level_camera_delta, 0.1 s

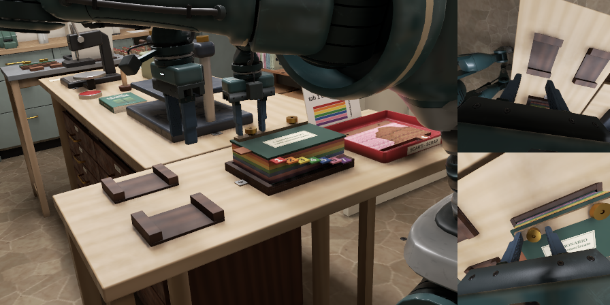R 26 322 1021, -1 100 1, 93 0 36, 46. L -98 238 757, 0 100 0, -51 0 86, 50. Base. Camera 423, -3 35 94, 100 8 0

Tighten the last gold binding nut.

R500500500500500500505 L500500500 B500500500
